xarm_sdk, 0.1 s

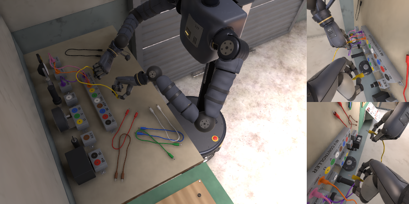R 609 -136 163, 86 -26 -45, 30 95 4, 1, tips 18 35 106, 20 56 108, 6 45 62, -10 43 56, -22 42 51. L 565 57 170, 80 30 -52, -35 94 0, 1, tips 19 -34 106, 19 -56 108, 7 -45 63, -10 -43 56, -22 -42 51. Base. Camera 751 811 1214, -26 -51 -82, -89 46 0
right.set_servo_cartesian([609.4, -136.5, 163.0, 175.0, 63.3, 157.9])
right.set_gripper_position(10)
right.move_thumb(18.4, 34.5, 106.0)
right.move_index(19.9, 56.2, 107.9)
right.move_middle(6.1, 45.2, 62.4)
right.move_ring(-10.0, 42.8, 55.7)
right.move_little(-21.8, 41.7, 50.9)
left.set_servo_cartesian([564.7, 57.1, 170.4, 179.6, 58.9, -160.0])
left.set_gripper_position(13)
left.move_thumb(18.8, -34.3, 106.0)
left.move_index(18.6, -56.2, 107.7)
left.move_middle(6.6, -45.2, 62.7)
left.move_ring(-10.3, -42.9, 56.1)
left.move_little(-22.1, -42.3, 50.8)
base.move(0.0, 0.0, 0.0)

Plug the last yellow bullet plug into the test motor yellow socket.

right.set_servo_cartesian([638.5, -138.3, 131.3, 171.2, 68.9, 156.3])
right.set_gripper_position(0)
right.move_thumb(20.4, 50.5, 98.0)
right.move_index(21.9, 42.1, 98.8)
right.move_middle(6.1, 45.2, 62.3)
right.move_ring(-10.2, 43.0, 55.4)
right.move_little(-21.1, 40.8, 51.7)
left.set_servo_cartesian([572.1, 46.8, 130.0, 179.9, 65.9, -162.2])
left.set_gripper_position(0)
left.move_thumb(19.8, -42.2, 102.2)
left.move_index(20.2, -48.3, 102.9)
left.move_middle(6.7, -44.4, 63.2)
left.move_ring(-10.6, -42.4, 55.9)
left.move_little(-21.7, -42.3, 50.7)
